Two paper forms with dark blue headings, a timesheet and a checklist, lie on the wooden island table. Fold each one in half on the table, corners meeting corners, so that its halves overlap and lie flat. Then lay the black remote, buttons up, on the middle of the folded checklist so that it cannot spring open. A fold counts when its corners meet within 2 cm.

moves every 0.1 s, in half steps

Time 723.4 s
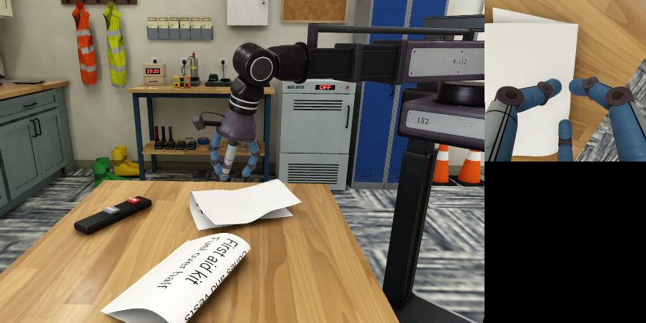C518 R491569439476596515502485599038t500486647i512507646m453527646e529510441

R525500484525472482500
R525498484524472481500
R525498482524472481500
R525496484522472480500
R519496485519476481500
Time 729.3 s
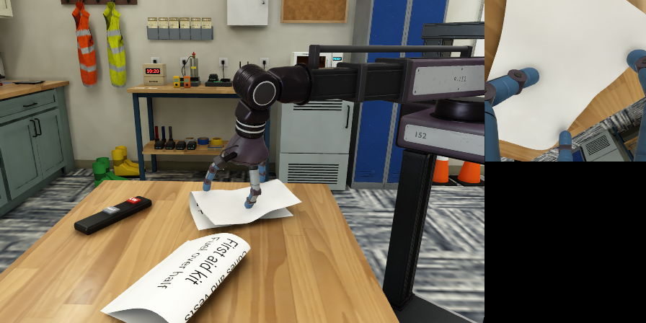C518 R500579435490597522461476589115t500460646i568539647m432539647e529520432

R491510513480506491500
R491508513481508490500
R492506511480508491500
R493504510481506492500
R493504510481506492500
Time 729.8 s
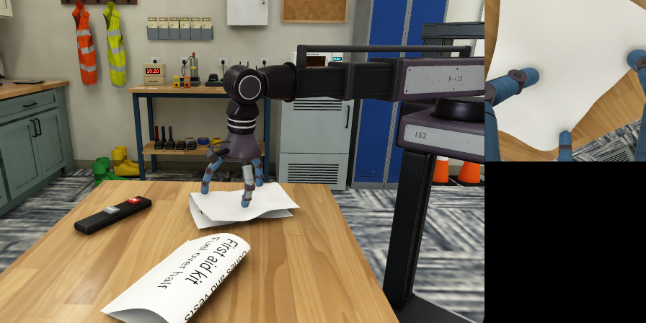C518 R498581438497600507465492593115t500460646i568539647m432539647e524520441

R493502510480504491500
R493500510480504491500
R495500509479504493500
R496498507481504492500
R498496504483502493500
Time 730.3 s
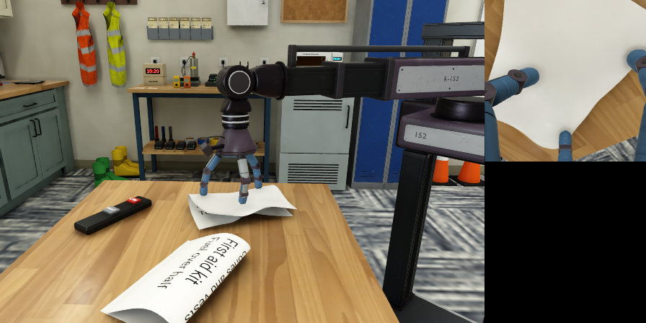C518 R497581439503600492468509594115t500460646i568539647m432539647e520520451

R498496504487500495500
hold
R500500500496500498500
hold
hold
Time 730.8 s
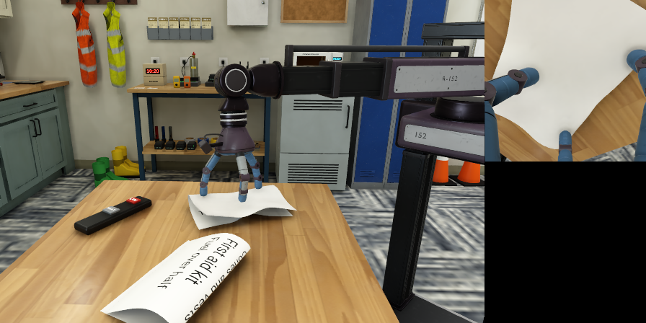C518 R497581439505599487468514594115t500460646i568539647m432539647e519520454

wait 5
R500502500
R500514500e502514501
R500526500e502526501
R500532500e502532501
R500524500e502524501
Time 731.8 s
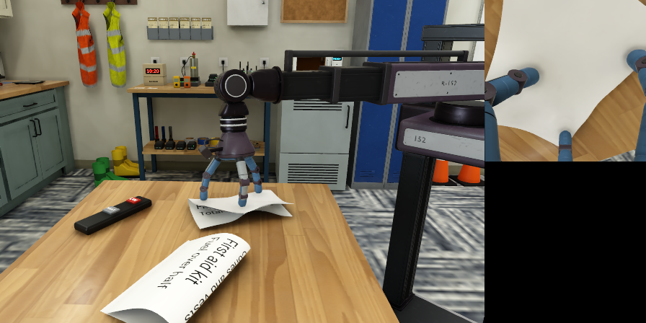C518 R497584439505599487468514594115t500460646i568539647m432539647e519523454

hold
hold
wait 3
R500502500
hold
hold
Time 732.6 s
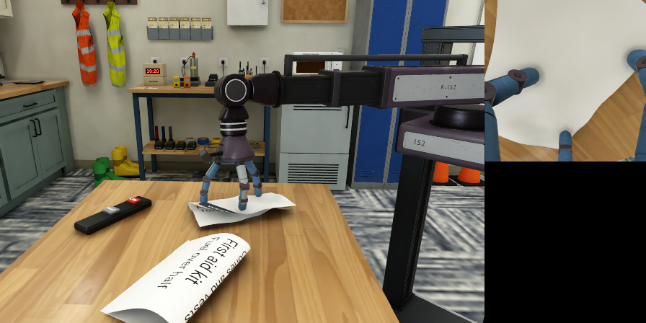C518 R497586439505599487468514594115t500460646i568539647m432539647e519525454

hold
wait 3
R500502500
hold
hold
hold
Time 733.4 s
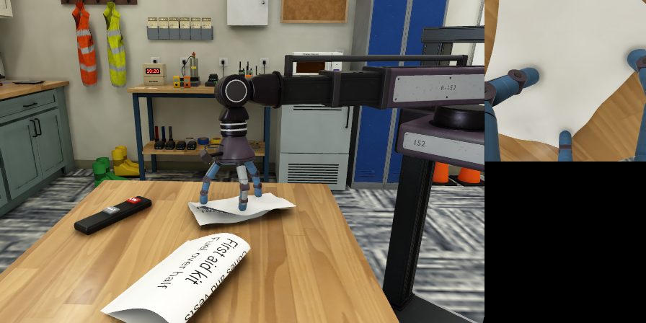C518 R497586439504599487468514594115t500460646i568539647m432539647e519525454

hold
hold
R500502500
hold
hold
R498502499
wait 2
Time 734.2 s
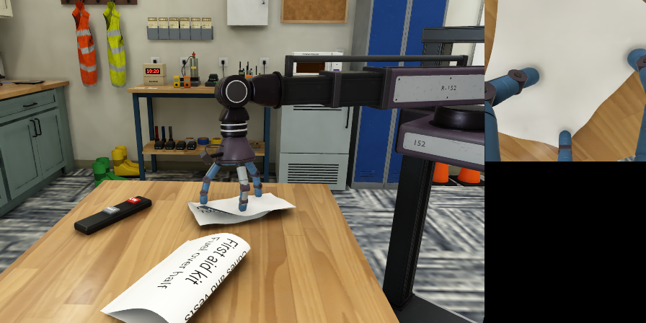C518 R497586439504599488468512594115t500460646i568539646m432539647e519525453

hold
R498504499
hold
hold
hold
Rm499501501
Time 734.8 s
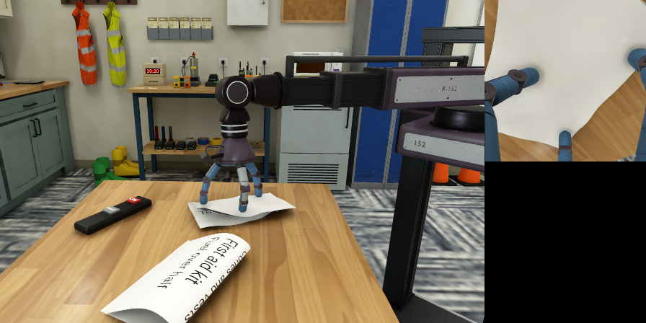C518 R497586439504599490468511594116t500460646i569539646m432539646e519526452

Rm500501502
Rm501501502
hold
Rm500502501
Rm499503500
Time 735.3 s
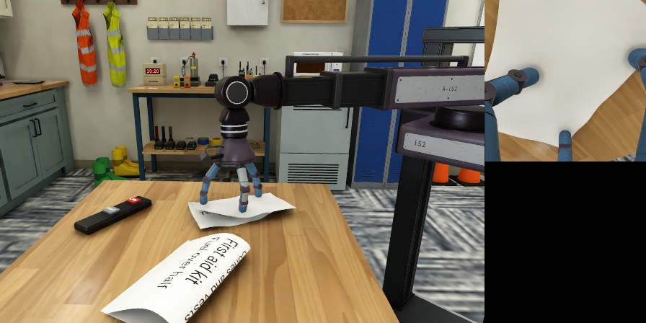C518 R497587439504600491468510594116t500460646i569539646m433539647e518526452

Rm499503499
hold
Rm499501500
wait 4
Rm499502501
Rm499503500
Rm498504500
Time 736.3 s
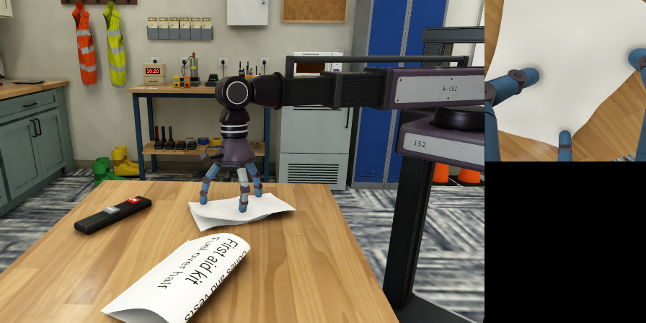C518 R497587439504600491468510594116t500460646i569539646m432539647e519526452

hold
Rm498505499
hold
Rm498503499
Rm499501500
hold
Rm500500501
hold
Rm500501501
Rm500502501
hold
Rm500503501
hold
Rm499504500
hold
Rm499502500
Rm500501500
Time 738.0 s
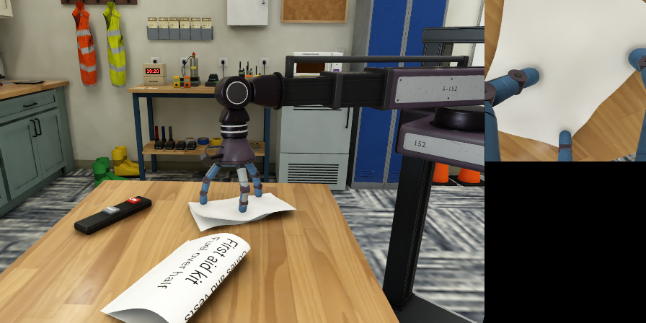C518 R497587439504600491468510594116t500460646i569539646m432539647e518526452

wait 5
Rm499502500
hold
hold
Rm499503501
Rm500503501
Rm501503501
hold
Rm500502500
Rm500501500
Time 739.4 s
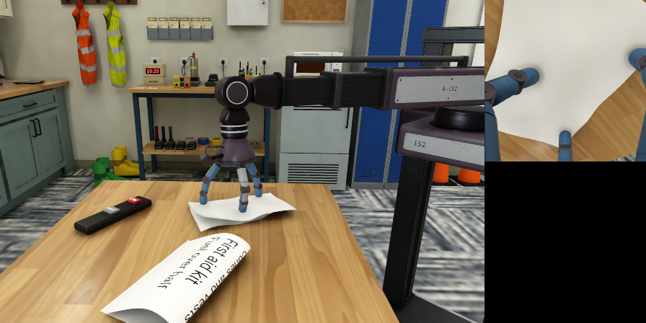C518 R497587439504600491468510594116t500460646i569539646m432539647e518526452

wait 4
Rm499502501
hold
Rm500502501
hold
Rm499503500
hold
Rm499504500
Rm499504499
hold
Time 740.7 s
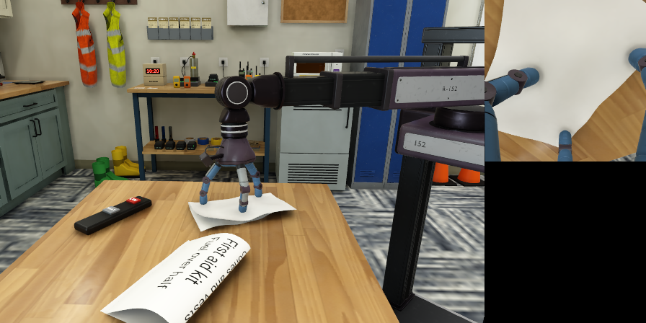C518 R497587439504600491468510594116t500460646i569539646m432539647e518526452

Rm499503499
Rm500501500
hold
Rm500501501
Rm502500502
Rm504499503
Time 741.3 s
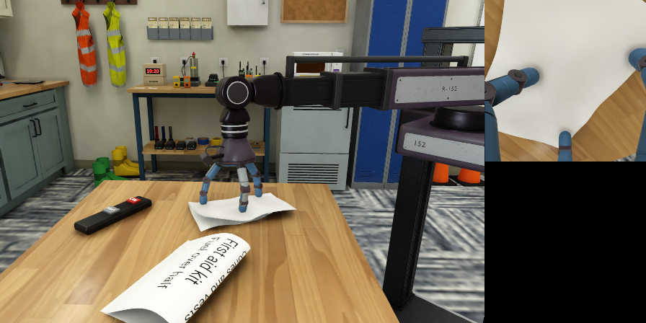C518 R498587439504599490468510594116t500460646i569539646m432539646e519526452

Rm505499504
Rm505499504
hold
Rm504500502
Rm501501500
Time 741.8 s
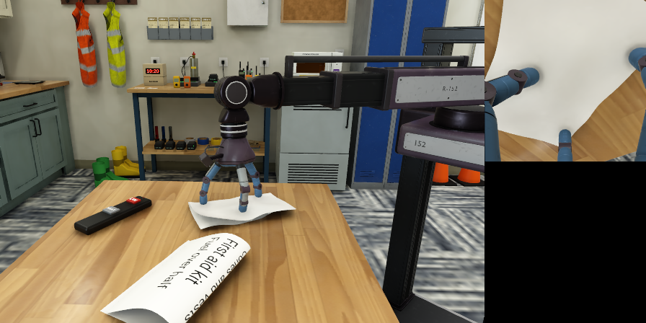C518 R498586439505600492468509594115t500460646i570539646m433538648e518526451

Rm500501499
R497494501m499501499e504494522
R497482501e502482522
R498474499e501472519
R500472500e500476513
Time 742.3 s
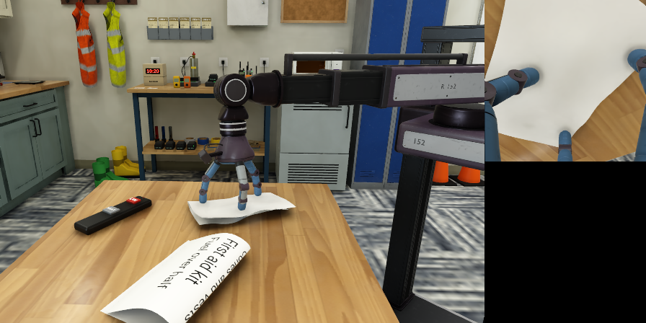C518 R497585439504599489468512594116t500460646i568540646m432539647e519524453

hold
hold
R500500500
hold
hold
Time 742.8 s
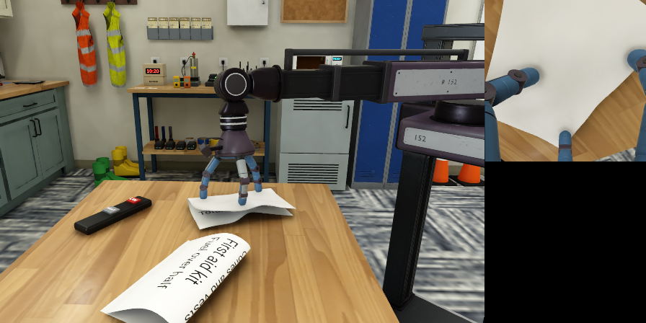C518 R497583439505599487468514594116t500460646i568540647m432539647e519522454

hold
hold
hold
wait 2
R500496500
R500484500e502484501
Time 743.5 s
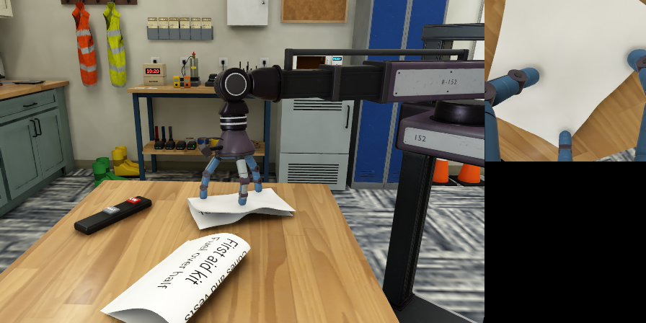C518 R497582439505599487468514594116t500460646i568540647m432539647e519522454

R500466500e502466501
R500452500e502454501
R500446500e502448501
R500452500e502452501
R500468500e502468501
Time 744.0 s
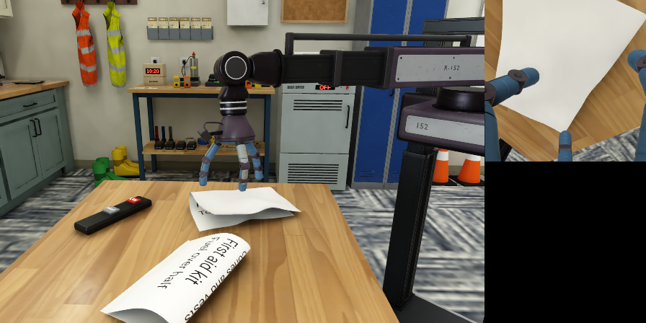C518 R497573439505599487468514594116t500460646i568540647m432539647e519512454

hold
hold
hold
hold
hold
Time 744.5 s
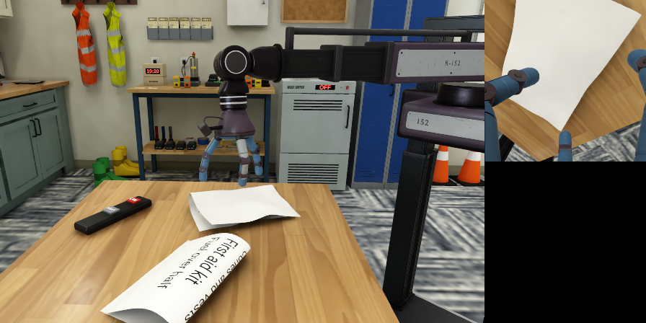C518 R497571439505599487468514594116t500460646i568540647m432539647e519511454

hold
hold
hold
hold
hold
R498500499
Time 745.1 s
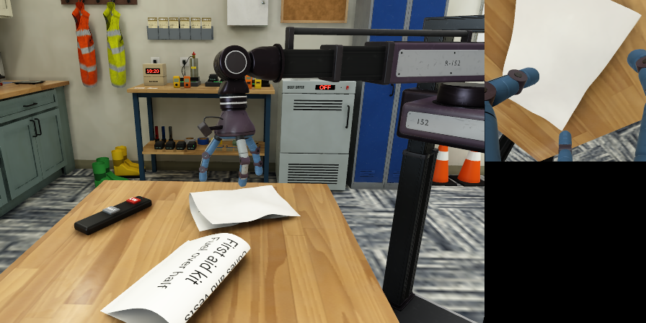C518 R497571439505599487468514594116t500460646i568540647m432539647e519511454

R496502495505500503500
R491502491512498507500
R485504485523496512500
R481502481531494514500
R477498479535494516500
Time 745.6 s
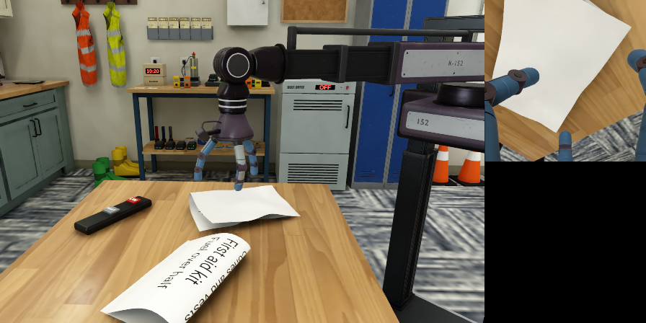C518 R494572437498600501465498594116t500460646i568540647m432539647e519511446

R477494479537494515500
R477488479537494515500
R477484479537494515500
R477480479537494515500
R477476479535496514500
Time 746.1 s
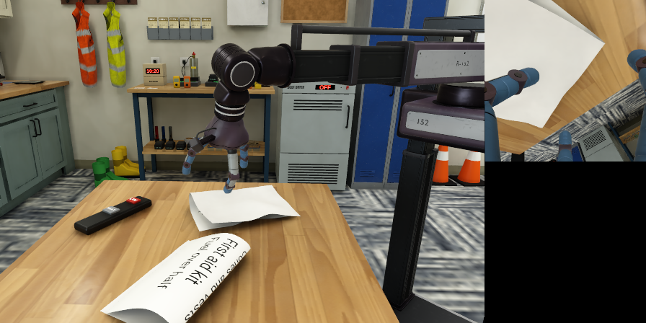C518 R489569433486595529463468587116t500460646i568540647m432539647e519511428

R480476483530496511500
R484480487522496509500
R492486494513498505500
hold
R499498497502500501500
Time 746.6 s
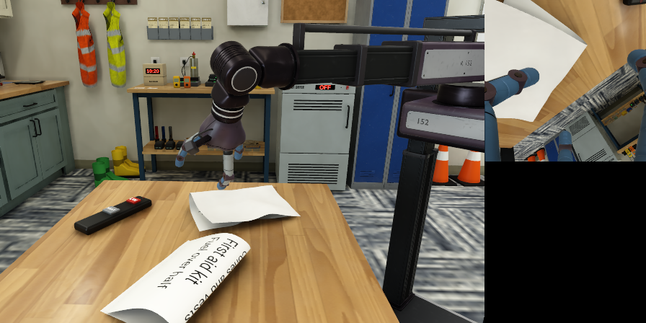C518 R486565432481589541464455582116t500460646i568540647m432539647e519510419

hold
hold
Ri497498500m503498500
Ri487492504m513493504
Ri484490504m516491504
Ri484490503m516491503
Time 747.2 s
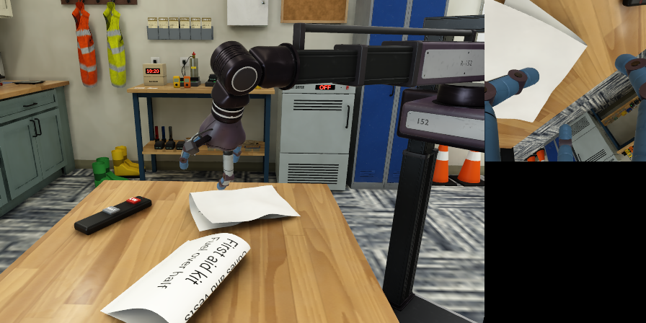C518 R486565431481589541464455582097t500460646i556532650m444532650e519510418

Ri485491502m515491502
Ri488493500m512493500
Rt500499500i490495499m510494499
Ri493496499m507496499
Ri494497498m506497498
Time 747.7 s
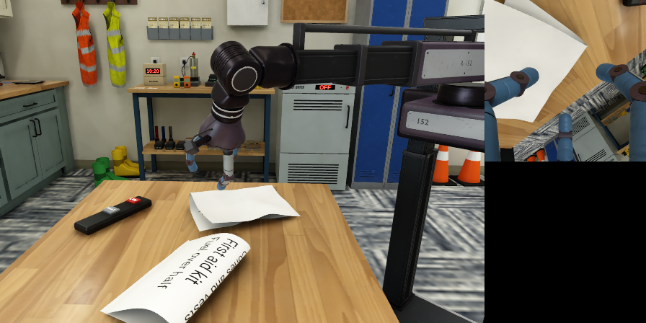C518 R486565431481589541464455582072t500459647i540523650m460523650e519510418

Ri494497498m505497498
Ri495497498m505497498
Ri496498498m504497498
hold
Rm502499499
R500510500e500512500
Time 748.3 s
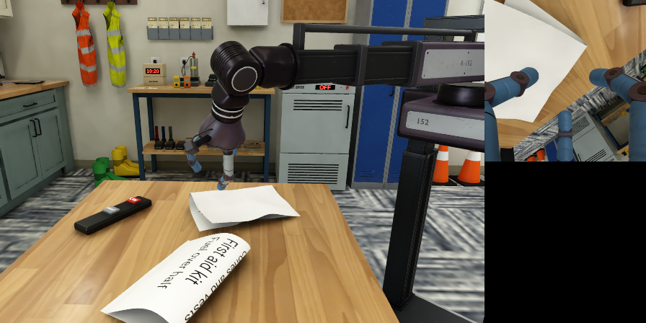C518 R486565431481589541464455582062t500459647i533519647m467519647e519510418

R500528500e500528500
R500546500e500544500
R500556500e499554502
R500556500e500554500
R500544500e500546500
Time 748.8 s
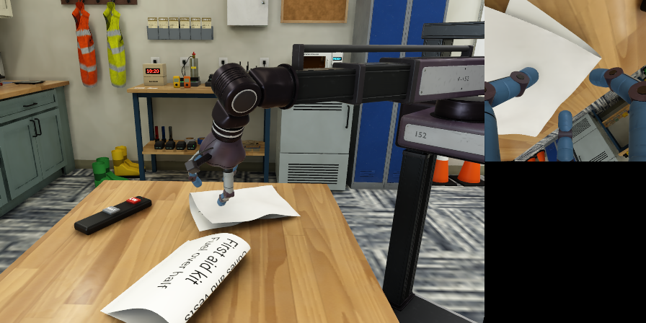C518 R486575431481589541464455581062t500459647i533519647m467519647e519519418

R500526500e500528500
hold
hold
hold
R498502504496500498500
R496506507493502496500
